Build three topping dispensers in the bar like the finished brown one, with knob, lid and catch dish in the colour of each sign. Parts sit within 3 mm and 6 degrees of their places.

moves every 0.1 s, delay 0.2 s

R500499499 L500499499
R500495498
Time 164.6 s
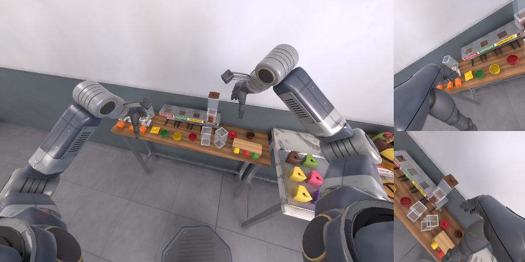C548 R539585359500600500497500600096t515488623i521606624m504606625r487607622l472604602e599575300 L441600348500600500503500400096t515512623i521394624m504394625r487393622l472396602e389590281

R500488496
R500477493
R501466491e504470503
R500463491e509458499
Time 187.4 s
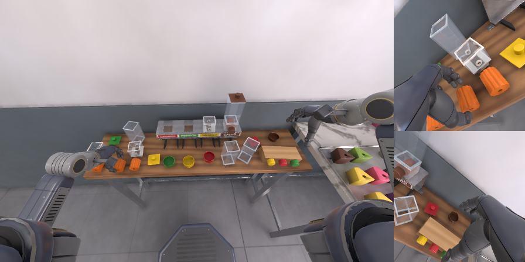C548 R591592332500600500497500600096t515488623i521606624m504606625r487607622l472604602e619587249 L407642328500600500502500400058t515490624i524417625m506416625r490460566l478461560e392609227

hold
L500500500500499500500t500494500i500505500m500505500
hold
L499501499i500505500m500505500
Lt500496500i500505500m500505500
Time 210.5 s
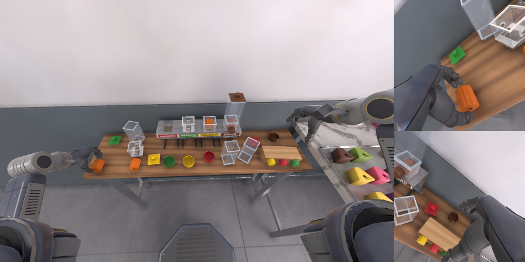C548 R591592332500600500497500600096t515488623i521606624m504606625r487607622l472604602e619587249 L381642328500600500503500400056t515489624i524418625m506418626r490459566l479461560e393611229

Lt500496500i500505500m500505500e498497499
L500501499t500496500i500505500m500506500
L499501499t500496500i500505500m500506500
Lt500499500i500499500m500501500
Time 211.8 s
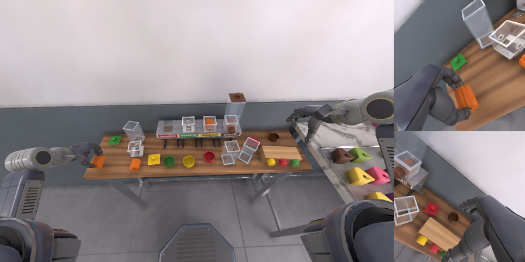C548 R591592332500600500497500600096t515488623i521606624m504606625r487607622l472604602e619587249 L389633330500600502503502400041t515482624i523426625m506426625r490460560l479460554e391610231

L545477514502500500500e492495523
L545477514502500500500e493494528
L545477514503500500500r499499498l500499499e495494533
L545478514e495492537
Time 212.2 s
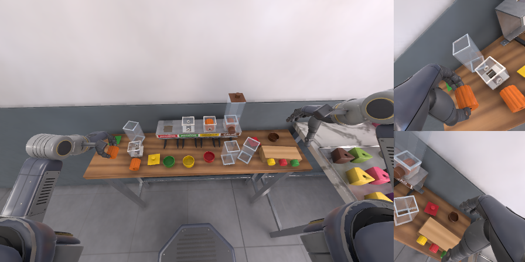C548 R591592332500600500497500600096t515488623i521606624m504606625r487607622l472604602e619587249 L408623337500600504503504400041t515482624i523426625m506426625r491459558l479460552e388608241

L546480514502500500500e497491541
L547481514502500500500r500499499l500499499e500489544
L547481514502500499500e504488547
L547480514502500499500e508486549
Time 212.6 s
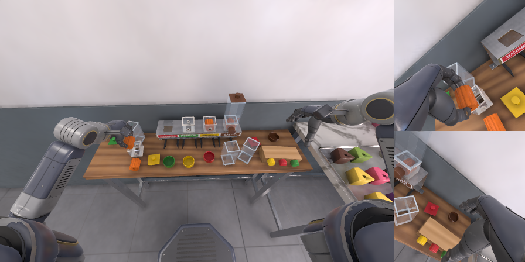C548 R591592332500600500497500600096t515488623i521606624m504606625r487607622l472604602e619587249 L429614343499600508503508400041t515482624i523426625m506426625r490458556l478459551e387604259

L547480514502500500500e512484550
L546480514503500500500e517482549
L546481514503501500500e521482546
L547482514e526482545
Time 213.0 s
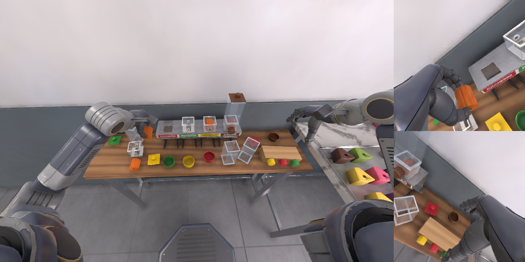C548 R591592332500600500497500600096t515488623i521606624m504606625r487607622l472604602e619587249 L449606350500599511503511401041t515482624i523426625m506426625r490457556l478458551e392596281

L547482513502500500500e531480543
L547481513503500500500e533480539
L546481514e535479535
L543482513502500500500e536479530
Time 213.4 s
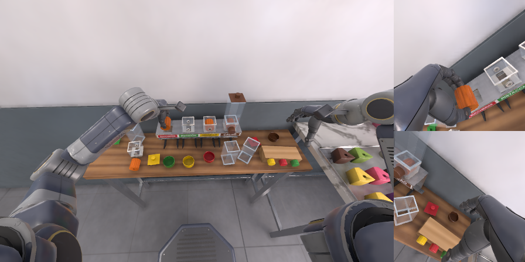C548 R591592332500600500497500600096t515488623i521606624m504606625r487607622l472604602e619587248 L470598356500599514502514401041t515482624i523426625m506426625r490457556l478458551e405588299

L537487511
L529495508502500499500
L517504505502500499500
L506511501
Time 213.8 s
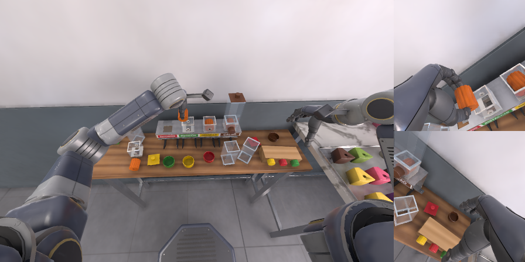C548 R591592332500600500497500600096t515488623i521606624m504606625r487607622l472604602e619587248 L487593361500599516503516401041t515482624i523426625m506426625r490457556l478458551e419581309

L500509499
hold
hold
hold
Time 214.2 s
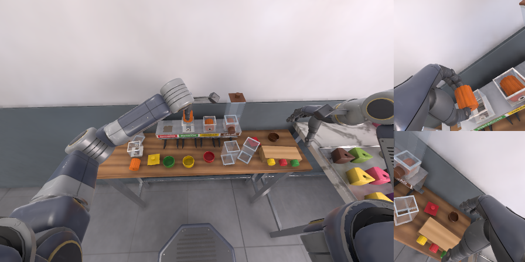C548 R591592332500600500497500600096t515488623i521606624m504606625r487607622l472604602e619587248 L489596362500599517503517401041t515482624i523426625m506426625r490457556l478458551e420583309

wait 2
L498500499
hold
L498499499
Lt501479496
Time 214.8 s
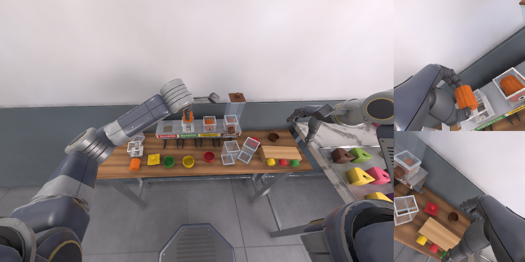C548 R591592332500600500497500600096t515488623i521606624m504606625r487607622l472604602e619587248 L489596362500599517503517401041t515482624i523426625m506426625r490457556l478458551e420583309

hold
L499500499
L499504498
L499507497500501500500
L499507497
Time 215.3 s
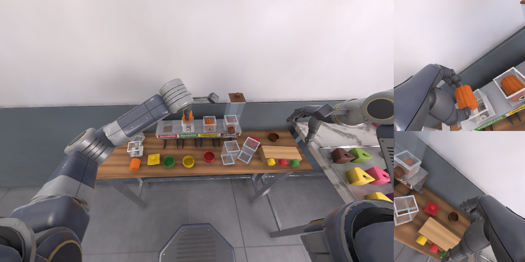C548 R591592332500600500497500600096t515488623i521606624m504606625r487607622l472604602e619587248 L489597362500599517503517401041t515482624i523426625m506426625r490457556l478458551e420584308

L499506497
L499506498498500500500
L499507500496500500500
L499508502492500499500
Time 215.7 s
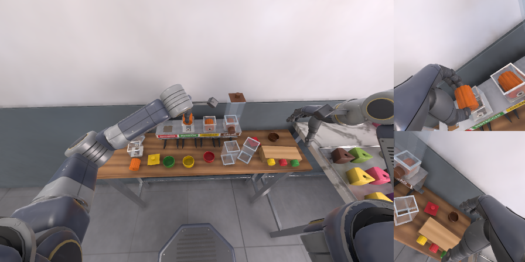C548 R591592332500600500497500600096t515488623i521606624m504606625r487607622l472604602e619587248 L489600361500599516502516401041t515482624i523426625m506426625r490457556l478458551e419586307

L499508504490500499500e504496503
L499507504491500500500
L499507503493500500500
hold
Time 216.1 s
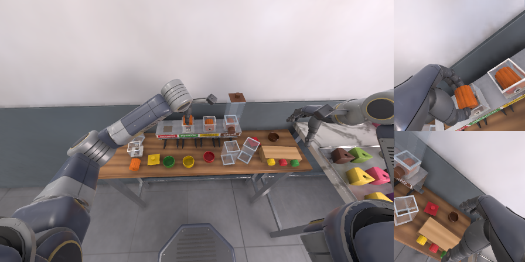C548 R591592332500600500497500600096t515488623i521606624m504606625r487607622l472604602e619587248 L489604362500600503502503400041t515482624i523426625m506426625r490457556l478458551e421585308

hold
hold
hold
L499500499t500484497i499507499m500507498
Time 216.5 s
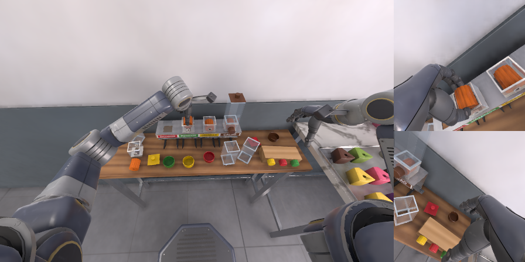C548 R591592332500600500497500600096t515488623i521606624m504606625r487607622l472604602e619587248 L489605363500600500502500400041t515482624i523426625m506426625r490457556l478458551e422585309

L499501499t500495500i500503500m500503500
L499501499t500501500i500499500m500499500
Lt500502500i500498500m500498500
Lt500503500i500496500m500497500
L499498499t500503500i500496500m500496500
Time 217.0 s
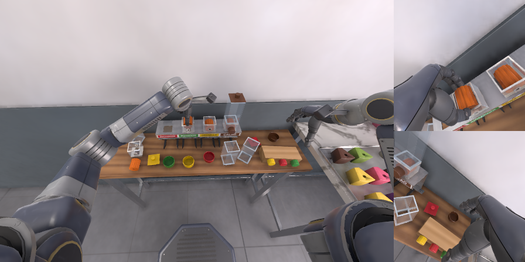C548 R591592332500600500497500600096t515488623i521606624m504606625r487607622l472604602e619587248 L489606363500600500502500400044t515484625i523425625m506425625r490457556l478458551e422585308

L498490499500501500500t500504500i500496500m500495500r500500503l500501504
L497482498500503500500i500497500r500501503l500501503
L490483496501509501500t500508500i500490500m500490500r500502507l501502505
L481490494502514502500m500492500r500501503l500500503
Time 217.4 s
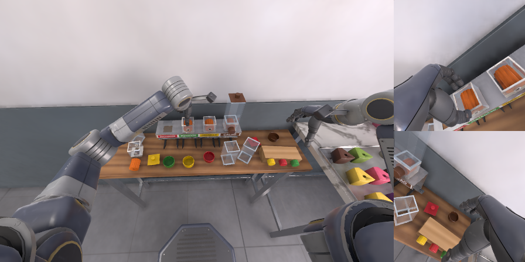C548 R591592332500600500497500600096t515488623i521606624m504606625r487607622l472604602e619587248 L488603363500600500501500400052t515488625i523420625m506420625r490458557l478459553e421583309

L471499492502517503500i500494500r500500502l500500503e468506483
L465507490502518503500r500500502l500500503e463511476
L464509490502518502500l500500502e465514472
L467507490503518502500r500500502e470513472
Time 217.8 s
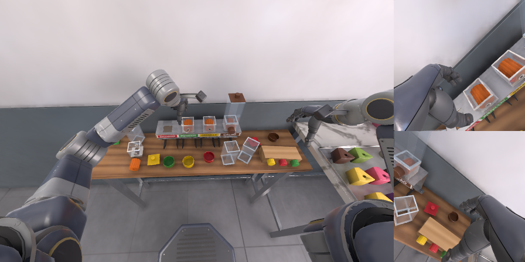C548 R591592332500600500497500600096t515488623i521606624m504606625r487607622l472604602e619587248 L479600361497600503479502402068t514495625i524411625m506412625r490459562l478460557e409586302

L468507490503518503500r500500502l501500501
L468509490502519503500
L467511490502519503500
L466512490503518503500r500501501l500501501
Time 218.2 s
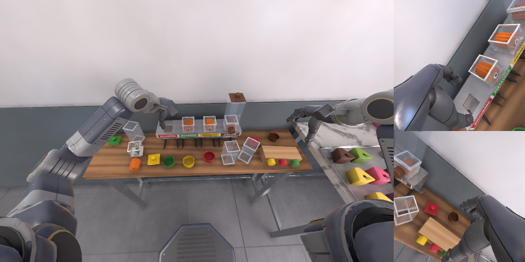C548 R591592332500600500497500600096t515488623i521606624m504606625r487607622l472604602e619587249 L465604357494600508453504412069t514495624i524411625m506412625r490459565l478460559e396591289

L466512490502518503500
L466511490502519503500
L467512490503519503500e488505473
L468513490503518503500
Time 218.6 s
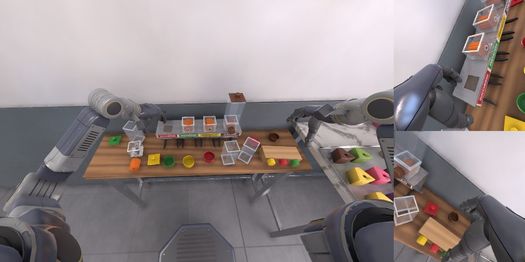C548 R591592332500600500497500600096t515488623i521606624m504606625r487607622l472604602e619587249 L450609353493599513430505428069t514495624i524411625m506412625r490460566l478461560e390597276

L469514491502518503500
L470516491502519503500
L469516491503519503500
L469516490503518504500
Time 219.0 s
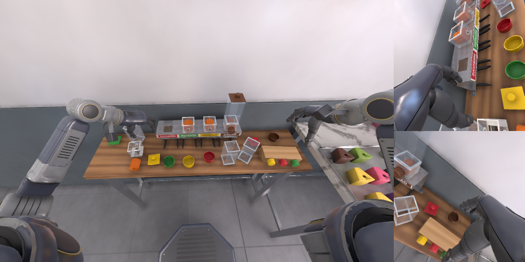C548 R591592332500600500497500600096t515488623i521606624m504606625r487607622l472604602e619587249 L436615350494598519413504451069t514495624i524411625m506412625r490460566l478461560e387599266

L474517491502517503500
L481519493502516503500
L489519496501511502500
L496516498500506501500
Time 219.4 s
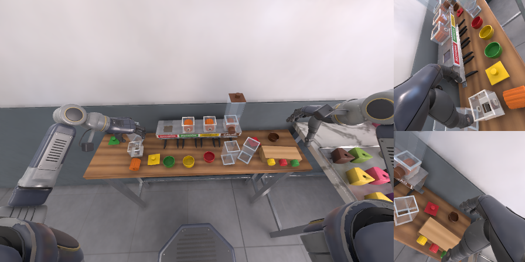C548 R591592332500600500497500600096t515488623i521606624m504606625r487607622l472604602e619587249 L424623347496597524403502475069t514495624i524411625m506412625r490460566l478461560e386601262

L500509499
Le498498499
hold
hold
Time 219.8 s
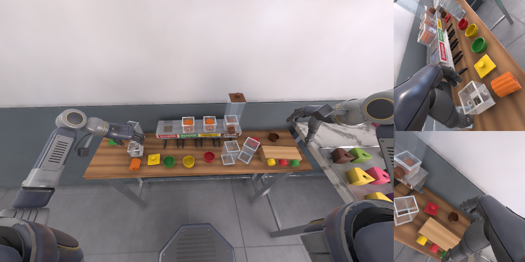C548 R591592332500600500497500600096t515488623i521606624m504606625r487607622l472604602e619587249 L423629346496597525401501484069t514495624i524411625m506412625r490460566l478461560e387602261

hold
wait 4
L501506499
L501512499
L500515499
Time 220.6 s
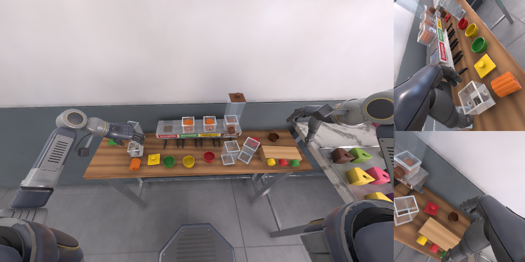C548 R591592332500600500497500600096t515488623i521606624m504606625r487607622l472604602e619587249 L423629346496597525401500483069t514495624i524411625m506412625r490460566l478461560e387602261

L499514499501500501500
L500511499
L500506499
L500503499
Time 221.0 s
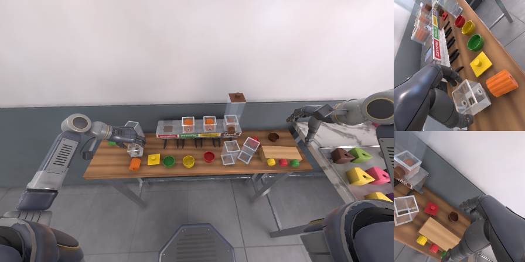C548 R591592332500600500497500600096t515488623i521606624m504606625r487607622l472604602e619587249 L423635346496597526401500483069t514495624i524411625m506412625r490460566l478461560e388605260

hold
hold
hold
Lt501496500i500505500m500505500
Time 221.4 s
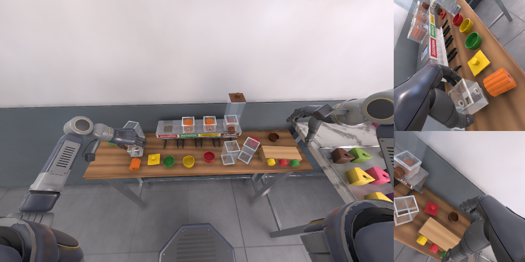C548 R591592332500600500497500600096t515488623i521606624m504606625r487607622l472604602e619587249 L423637346495597526401500483069t514495624i524411625m506412625r490460566l478461560e389605259

L500500499
L500501500t500496500i500505500m500505500
Lt500496500i500505500m500505500
L500501499t500496500i500505500m500505500
Lt500496500i500505500m500505500
